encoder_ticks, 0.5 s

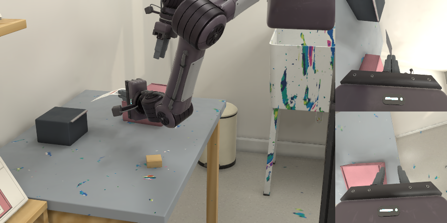R joints 85 45 -97 93 -65 -9 -39, 556 -186 162, 23 11 -97, -7 -99 -13, 36. L joints 57 57 -122 90 52 9 -18, 537 183 127, 77 -64 -9, 7 -6 100, 0. Torso joints 810. Base. Camera -66 1453 576, 32 -88 -34, -94 -34 -2
3020,2564,942,3112,1303,1940,1608,36,2691,2695,663,3066,2644,2153,1838,0,810,0,0,2048

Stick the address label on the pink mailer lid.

3024,2420,937,3055,1247,1906,1705,36,2651,2596,637,3195,2679,2034,1668,0,809,0,0,2048
